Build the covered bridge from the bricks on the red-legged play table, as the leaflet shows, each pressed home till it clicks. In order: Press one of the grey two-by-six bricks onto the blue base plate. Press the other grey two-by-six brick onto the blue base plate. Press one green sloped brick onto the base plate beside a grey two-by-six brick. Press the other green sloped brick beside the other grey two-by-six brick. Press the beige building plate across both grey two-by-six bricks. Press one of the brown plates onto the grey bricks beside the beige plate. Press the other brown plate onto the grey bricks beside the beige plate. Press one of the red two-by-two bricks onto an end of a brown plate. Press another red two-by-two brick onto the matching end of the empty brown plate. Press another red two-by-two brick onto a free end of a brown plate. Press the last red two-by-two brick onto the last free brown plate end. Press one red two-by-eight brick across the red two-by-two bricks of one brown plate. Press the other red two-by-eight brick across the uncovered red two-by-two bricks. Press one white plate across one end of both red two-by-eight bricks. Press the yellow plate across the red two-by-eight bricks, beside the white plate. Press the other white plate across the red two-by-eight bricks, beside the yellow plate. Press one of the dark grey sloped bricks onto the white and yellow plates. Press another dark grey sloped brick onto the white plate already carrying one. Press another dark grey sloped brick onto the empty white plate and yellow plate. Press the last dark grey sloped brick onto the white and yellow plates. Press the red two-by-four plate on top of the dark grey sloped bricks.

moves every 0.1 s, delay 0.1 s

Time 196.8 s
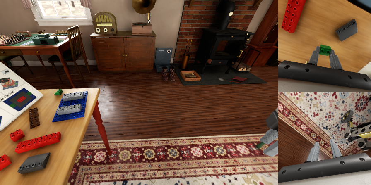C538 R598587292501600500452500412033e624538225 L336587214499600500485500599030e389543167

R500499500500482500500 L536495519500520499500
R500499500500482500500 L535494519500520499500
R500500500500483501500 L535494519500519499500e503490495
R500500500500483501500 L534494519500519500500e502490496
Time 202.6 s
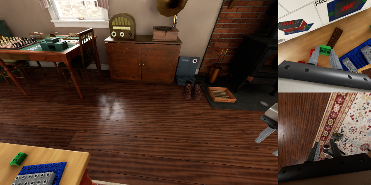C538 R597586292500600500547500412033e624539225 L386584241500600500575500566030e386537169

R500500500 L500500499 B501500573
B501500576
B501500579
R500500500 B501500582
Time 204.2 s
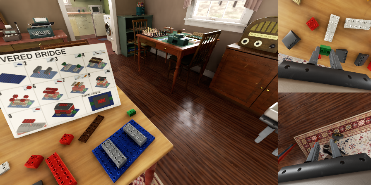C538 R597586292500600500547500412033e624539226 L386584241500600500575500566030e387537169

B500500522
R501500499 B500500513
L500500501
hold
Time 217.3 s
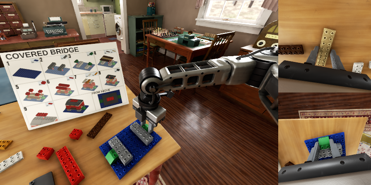C538 R508597316500600500567501426031e580532314 L342598268500600500595500531038e372533204

hold
hold
hold
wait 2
R501500500500500500510 L506492503500501500500
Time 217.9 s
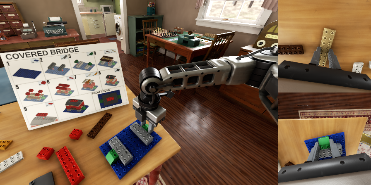C538 R508597316500600500567501426031e580532314 L342598268500600500595500531025e372533204

R501499500500500500508 L514485506500504500500
L528483513500508500500
L541486519500510500500
R499498500 L549489523500511500500
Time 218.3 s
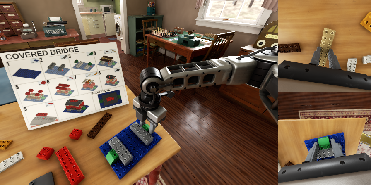C538 R508596316500600500567501426039e580532314 L348594271500600500597500525025e372533203

R500495500 L550492523500511500500
R500492500 L550494522500511499500
R500490500499499500500 L551495522500511499500
R501486500499498500500 L550495523500511500500
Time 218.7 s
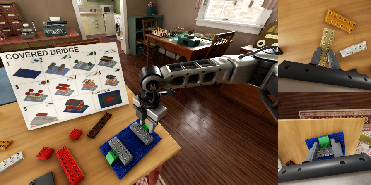C538 R508595316500600501567501426039e580531314 L369590281500600500600500509025e371533208

R503482501500496500500 L550495523500512500500e499497531
R507480502500494500500 L550494523500512499500e501496534
R511481505500494500500 L551494523500511499500
R516484506500494500500 L551495521500511500500
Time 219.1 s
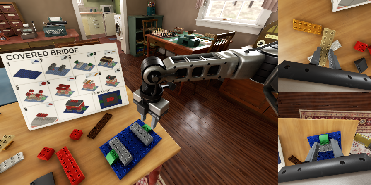C538 R510588317500600500571500430039e582528313 L391588290500600500600500491025e371533221

R519487507500494500500 L552496519500511500500
R521491508500494500500 L553497516500511500500
R522494509500493500500 L553497513500511499500
R523497508500493500500 L554498510500512499500
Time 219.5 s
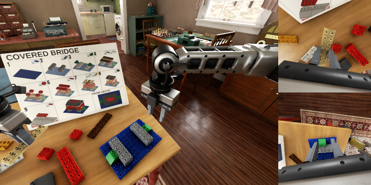C538 R519582320500600500578500437039e591526308 L416586299499600500596501473025e376533242

R523498508500494500500 L555499507500512500500
R523500508500494499500 L555499505500511500500
R523501509500494499500 L555499503500511499500
R523501509500494500500 L555500503500511499500
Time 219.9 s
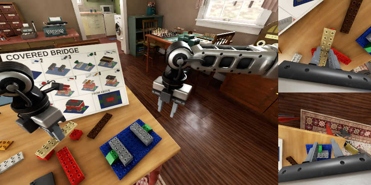C538 R528581323500600500583500445039e599527303 L439585302500600500590500457025e385534258

R522502509500494500500 L556500503500511500500
R521503508500494500500 L555500503500511500500
R520504508501494500500 L555500502500511500500
R518504507501495500500 L555501502501511499500
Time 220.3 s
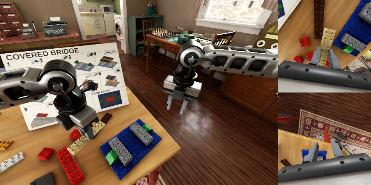C538 R538582327500600500588500453039e605529298 L463585303500600499582500443025e401534274

R514505505500496500500e505502494 L555502502501511499500e543486527
R510507504500496500500e504501495 L551504503500511500500
R507507502500497500500 L546506503500510500500
R504506501 L532511501500507499500
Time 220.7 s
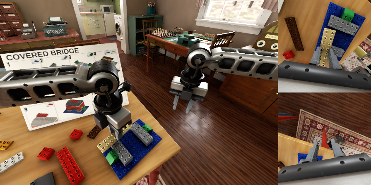C538 R543584329500600500591500458039e607529296 L484586303499600500573500432025e415531283

R501504501500499500500 L518511501501505499500
L507508501
L502503500
hold
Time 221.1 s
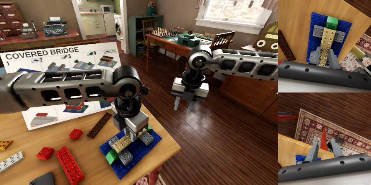C538 R544586329500600500592500460039e608529295 L493590304500600500567500426025e423533286

hold
L500501499
L500503499
L500504499499501500500
